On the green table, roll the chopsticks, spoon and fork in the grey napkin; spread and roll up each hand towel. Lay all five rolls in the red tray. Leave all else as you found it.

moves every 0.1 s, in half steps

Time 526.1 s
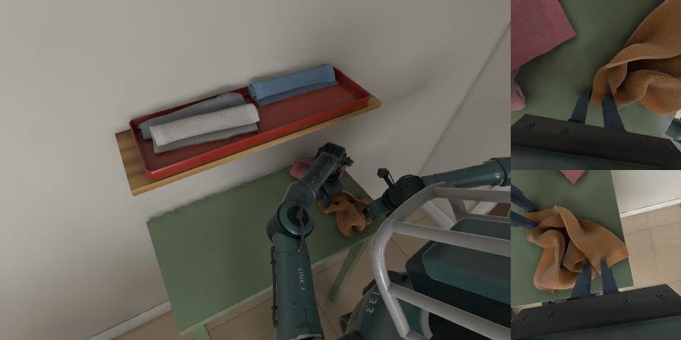C548 R589707385486595528590501544018e670637369 L555710399502600496534495406020e516645337

R501504503501500498504 L499504497502500501492
hold
R502502501500500500500 L501504496
hold
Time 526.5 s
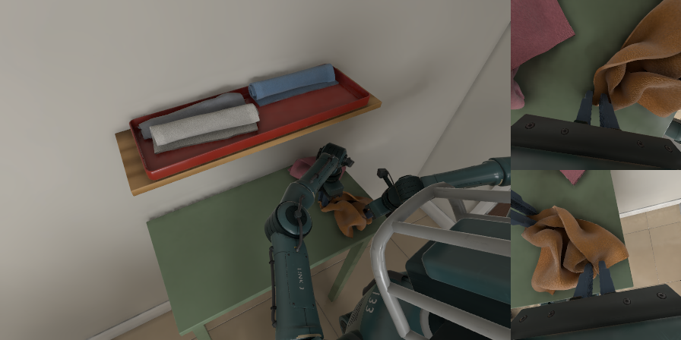C548 R589708385486595528590500544012e670637369 L555710399502600497534496406014e515644337

hold
hold
R501502503500500500496 L502504497502500501495
L503504495
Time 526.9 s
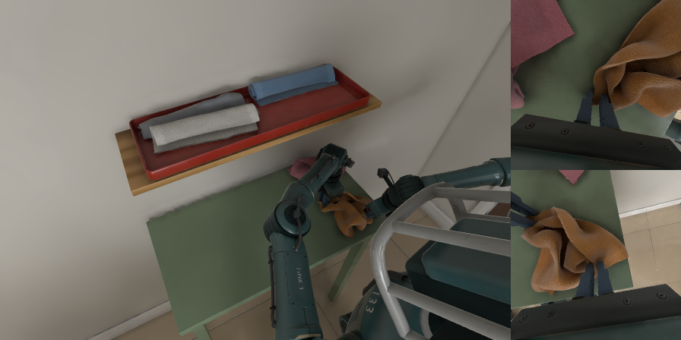C548 R589708385486595528590500544007e670637369 L555710398501600498534497406009e514644337

R500502500500500500497 L503504495502500501500
L501504498502500501497
R500502500500500500497
hold
